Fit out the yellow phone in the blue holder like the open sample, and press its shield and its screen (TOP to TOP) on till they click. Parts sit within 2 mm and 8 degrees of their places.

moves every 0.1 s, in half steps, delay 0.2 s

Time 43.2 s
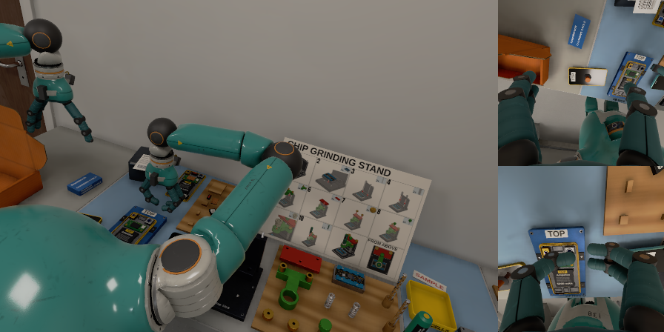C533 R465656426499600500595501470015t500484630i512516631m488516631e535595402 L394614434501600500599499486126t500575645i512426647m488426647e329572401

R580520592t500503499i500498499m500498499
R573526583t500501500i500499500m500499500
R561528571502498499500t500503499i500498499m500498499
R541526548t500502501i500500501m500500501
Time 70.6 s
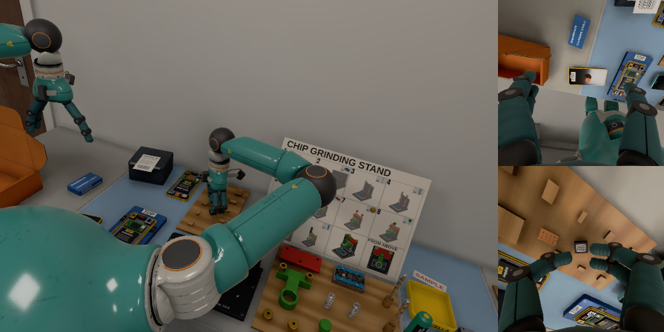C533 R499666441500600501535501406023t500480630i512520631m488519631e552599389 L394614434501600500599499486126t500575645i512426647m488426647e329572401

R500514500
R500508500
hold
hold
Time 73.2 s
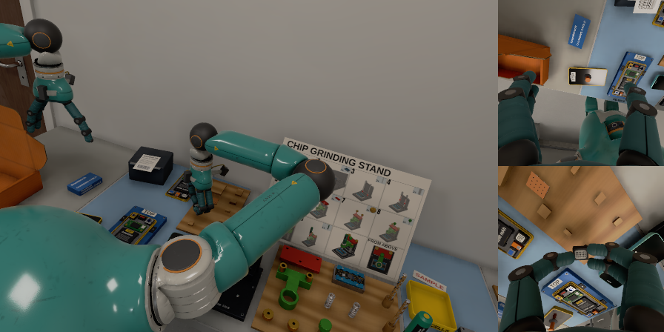C533 R485658427500600501555501417016t500483630i512516630m488516631e549595390 L394614434500600500599500486126t500575645i512426647m488426647e329573401

R412506414498458501500
R413510416498458501500e424492548
R414514418500458500500
R425520425500464500500
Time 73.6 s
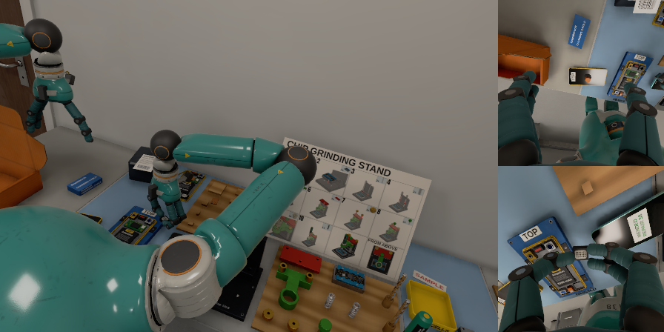C533 R465657409500600501579501438016t500483630i512516630m488516631e539593399 L394614434501600500599500486126t500575645i512426647m488426647e329573401

R436524437498470501500
R455522457498478501500
R472518475498488501500
R489510488498494501500
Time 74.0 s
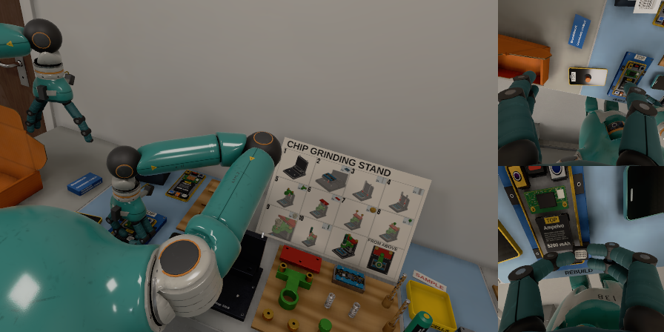C533 R448662392500600501593500463016t500483630i512516630m488516631e520593409 L394614434500600500599500486126t500575645i512426647m488426647e329572401

hold
hold
hold
R498508501500502500500
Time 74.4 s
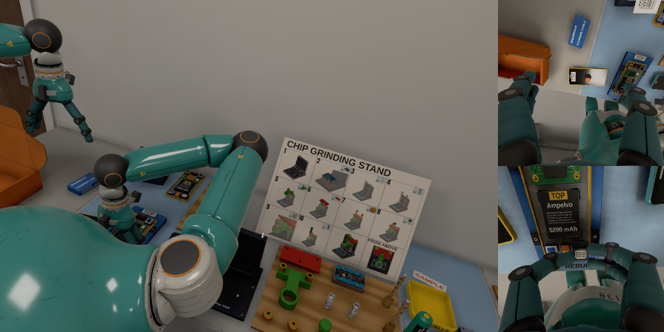C533 R444664389500600500595500469016t500483630i512516630m488516631e514595411 L394614434501600500599500486126t500575645i512426647m488426647e329573401

R498516501
R498518501
R500514500
R500510500
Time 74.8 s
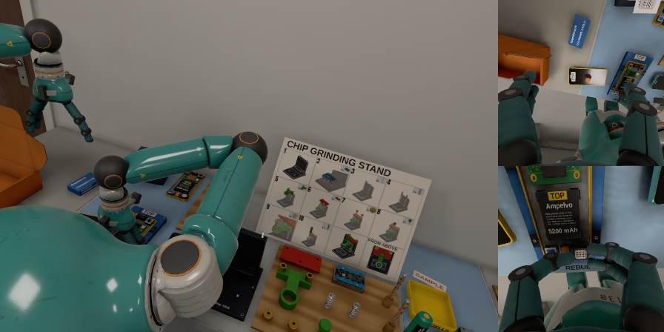C533 R444666389500600500595500468016t500483630i512516630m488516631e514596411 L394614434501600500599500486126t500575645i512426647m488426647e329573401

R499508498t500504498i500497499m500496499
Rt500501500i500499500m500499500
R500502500t500499500i500501500m500501500
Rt500498500i500502500m500502500
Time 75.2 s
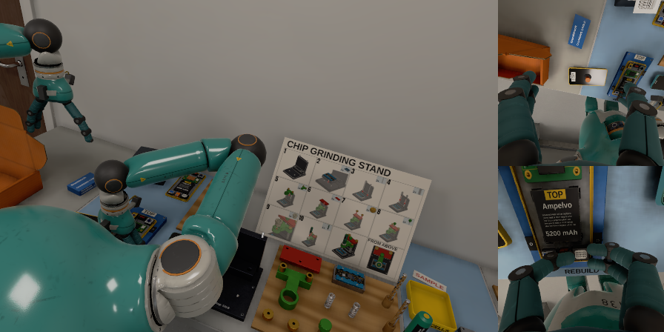C533 R444668389500600500595500468016t500483630i512516630m488516631e514598412 L394614434501600500599500486126t500575645i512426647m488426647e329573401

Rt500497500i500503500m500503500
Rt500498500i500502500m500502500
hold
hold
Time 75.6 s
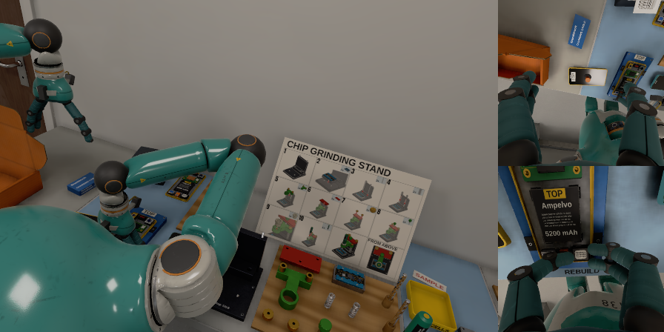C533 R444669389500600500595500468019t500481630i512517630m488517631e514598412 L394614434501600500599500486126t500575645i512426647m488426647e329573401

R500490500
R501478502
R505466504
R512458514e522468485
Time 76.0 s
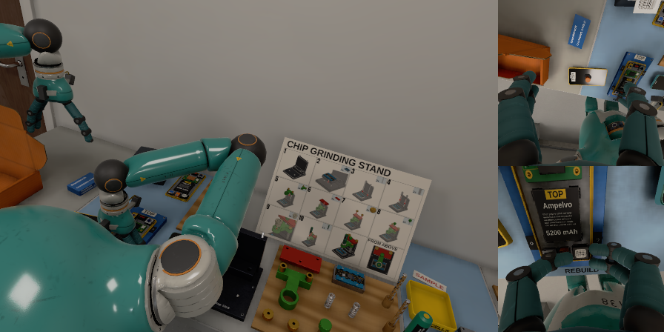C533 R444667389500600500595500468021t500481630i512518630m488518631e514598412 L394614434501600500599500486126t500575645i512426647m488426647e329573401

R530458536500498500500
R547464558500496500500
R567474581500496500500
R578486596500494500500
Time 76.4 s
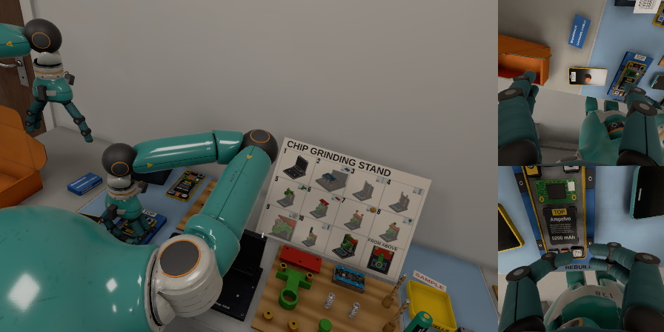C533 R449658394499600500595501469021t500481630i512518630m488518631e520592408 L394614434501600500599499486126t500575645i512426647m488426647e329573401

R584494602500494500500e576514459
R585500604500494500500e560514464
R585506604502492499500e543512471
R584512602502492499500
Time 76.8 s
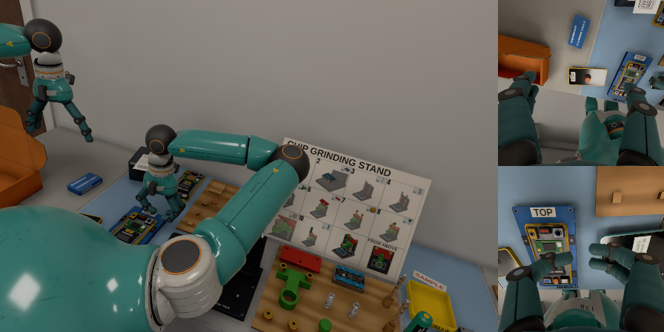C533 R466655416499600500596501473021t500481630i512518630m488518631e537594400 L394614434501600500599499486126t500575645i512426647m488426647e329573401

R585518604502494499500
R581522601502494499500
R576526593502494499500
R564530579502494499500
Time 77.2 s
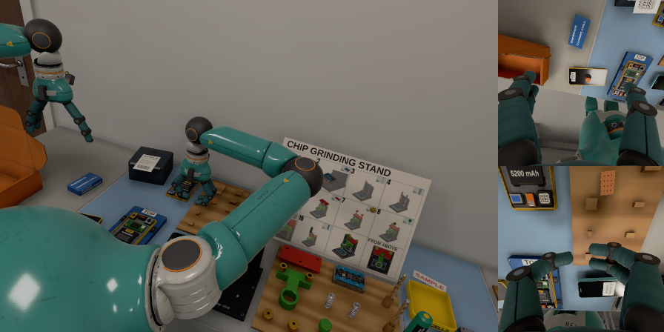C533 R485658438499600500597501477021t500481630i512518630m488518631e545598395 L394614434501600500599499486126t500575645i512426647m488426647e329573401

R543528556
R526522533502498499500
R511512515
hold
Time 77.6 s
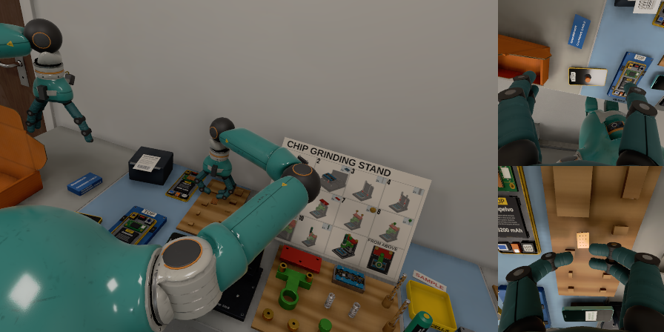C533 R498664453500600500598500481021t500481630i512518630m488518631e546603396 L394614434501600500599500486126t500575645i512426647m488426647e329573401

hold
hold
R500512500
R500524500e500500500
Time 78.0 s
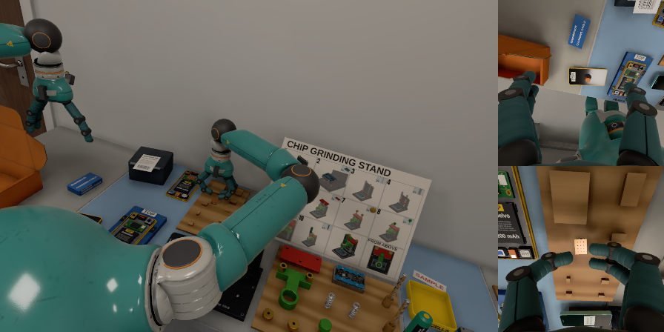C533 R499665454500600500598500481021t500481630i512518630m488518631e545604396 L394614434501600500599500486126t500575645i512426647m488426647e329573401

R499526498e500502500
R500522500
R500518500
R500510500
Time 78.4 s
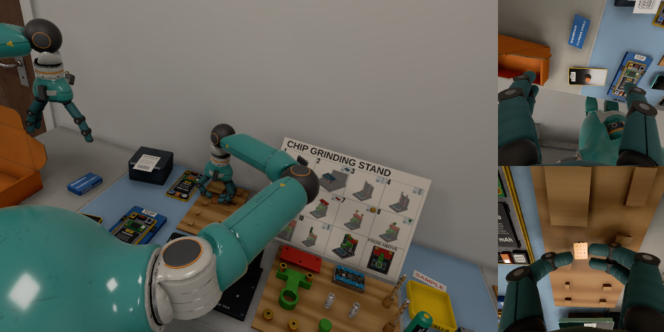C533 R499670454500600500598500481021t500481630i512518630m488518631e545605396 L394614434501600500599500486126t500575645i512426647m488426647e329572401

hold
hold
R500500500t500506500i500495500m500494500
hold
hold
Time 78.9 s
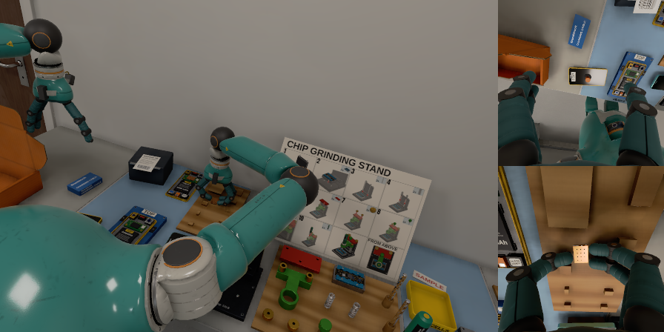C533 R499672454500600500598500481021t500481630i512518630m488518631e545606397 L394614434501600500599500486126t500575645i512426647m488426647e329572401

Rt500499499i500499500m500499499
Rt500501498i500498499m500497498
R500502500t500503497i500497498m500496497
Rt500505497i500496498m500496498
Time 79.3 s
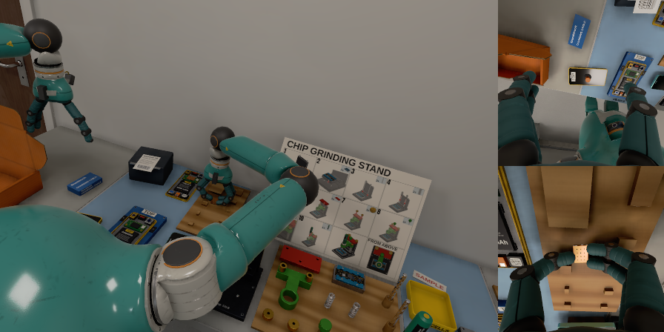C533 R499671454500600500598500481015t500483630i512515631m488515631e545606397 L394614434501600500599500486126t500575645i512426647m488426647e329572401

Ri500497498
Rt500506497i500496498
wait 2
R500492500
R500480500
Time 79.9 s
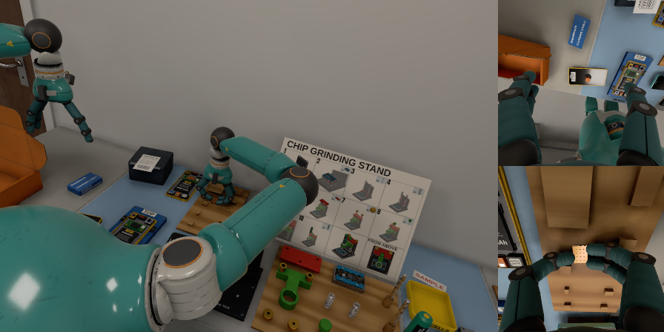C533 R499672454500600500598500481015t500483630i512515630m488514631e545606397 L394614434501600500599500486126t500575645i512426647m488426647e329572401

R496466498500498500500
R490458490500492500500
R470456476500476500500
R448460461500458500500
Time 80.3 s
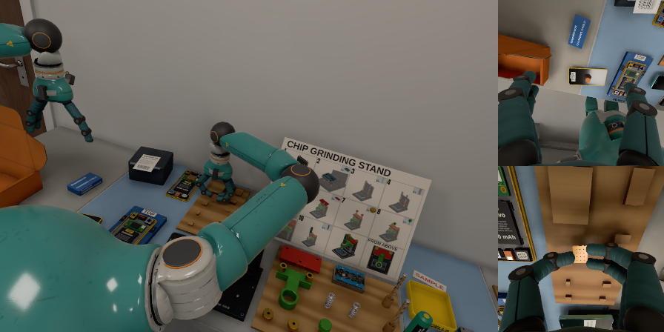C533 R498666454500600500598500482015t500483630i512515630m488514631e545604396 L394614434501600500599500486126t500575645i512426647m488426647e329572401

R424472444500440500500
R409482430500428500500
R401492423500420500500
R397498421500418500500e459496528
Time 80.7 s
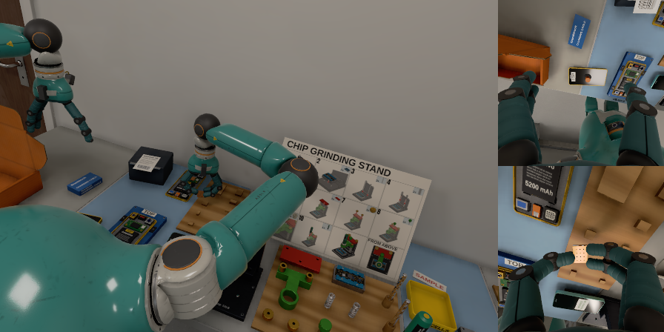C533 R485659444500600501598500519015t500483630i512515630m488514631e544601397 L394614434501600500599500486126t500575645i512426647m488426647e329572401

R400504421498420501500e448498534
R401510423498420501500e440502536
R410514432498428501500
R425520441498440501500
